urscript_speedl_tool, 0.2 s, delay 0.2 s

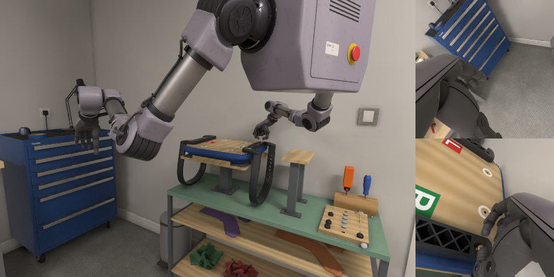R 333 238 1368, 0 100 0, -66 0 75, 8, tips 16 30 109, 22 62 110, 5 43 74, -11 40 66, -27 37 60. L -437 197 858, 0 100 0, 55 0 -84, 96, tips 15 12 123, 26 -105 124, 5 -106 125, -16 -106 122, -40 -102 103. Base. Camera 1263, 0 17 99, 100 -2 0

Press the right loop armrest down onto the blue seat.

speedl(in_tool([0.000, 0.002, -0.011, 0.00, 0.00, 0.00]), a=5) # right
rq_move(234) # right
set_thumb([0.000, 0.000, 0.000]) # right
set_index([0.000, 0.000, 0.000]) # right
set_middle([0.000, 0.000, 0.000]) # right
set_ring([0.000, 0.000, 0.000]) # right
set_little([0.000, 0.000, 0.000]) # right
speedl(in_tool([0.000, 0.000, 0.000, 0.00, 0.00, 0.00]), a=5) # left
rq_move(0) # left
set_thumb([0.000, 0.000, 0.000]) # left
set_index([0.000, 0.000, 0.000]) # left
set_middle([0.000, 0.000, 0.000]) # left
set_ring([0.000, 0.000, 0.000]) # left
set_little([0.000, 0.000, 0.000]) # left
set_base([0.000, 0.000, 0.00])
